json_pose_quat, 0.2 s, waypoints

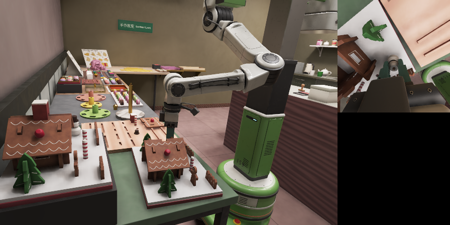R 614 204 47, 0 0 -100, -42 -91 0, 25. Base. Camera 927 888 404, -38 -87 -31, -92 38 7
{"arm": {"position": [0.614, 0.204, 0.047], "rotation": [0.001, 0.977, -0.214, -0.002], "gripper": 0.025}, "base": [0.000, 0.000, 0.000]}

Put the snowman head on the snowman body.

{"arm": {"position": [0.615, 0.204, 0.047], "gripper": 0.040}}
